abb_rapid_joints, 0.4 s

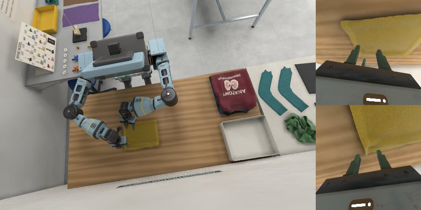R joints 114 29 -92 87 77 -73 59, 616 -129 58, 26 9 -96, -1 100 9, 48. L joints 123 7 -99 103 66 -78 80, 490 -61 88, 43 -10 -90, 34 94 6, 48. Torso joints 391. Base. Camera 766 212 1270, -33 -3 -94, 16 98 -9
T_ROB_R: MoveAbsJ [114.1,29.5,-91.7,86.5,76.7,-73.5,59.2], vmax, fine, tool0;
T_ROB_R: g_MoveTo 47.8;
T_ROB_L: MoveAbsJ [122.6,7.2,-99.3,103.2,66.1,-78.3,79.8], vmax, fine, tool0;
T_ROB_L: g_MoveTo 47.9;
Set_torso [391.3];
Set_base [0.0,0.0,0.0];

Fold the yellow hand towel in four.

T_ROB_R: MoveAbsJ [113.6,29.5,-91.6,86.2,77.1,-73.2,59.0], vmax, fine, tool0;
T_ROB_L: MoveAbsJ [120.7,-7.8,-100.4,90.7,67.6,-87.6,95.6], vmax, fine, tool0;
Set_base [0.1,0.0,0.0];
